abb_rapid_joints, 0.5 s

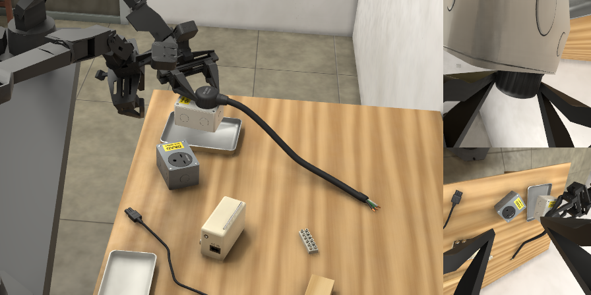R joints 53 5 93 -3 53 59, 357 -92 229, 32 35 -88, 2 93 38, 66. L joints 31 29 105 -53 -42 34, 500 80 135, 43 -87 -24, 90 43 3, 54. Camera 379 -1346 1035, 9 80 -59, 100 -9 4
T_ROB_R: MoveAbsJ [53.0,5.3,93.4,-3.3,53.0,59.0], vmax, fine, tool0;
T_ROB_R: g_MoveTo 66.0;
T_ROB_L: MoveAbsJ [30.9,29.0,105.4,-52.9,-41.6,33.9], vmax, fine, tool0;
T_ROB_L: g_MoveTo 54.0;

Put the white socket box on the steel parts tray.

T_ROB_L: MoveAbsJ [29.6,34.3,105.5,-46.6,-45.4,26.9], vmax, fine, tool0;
T_ROB_L: g_MoveTo 44.0;
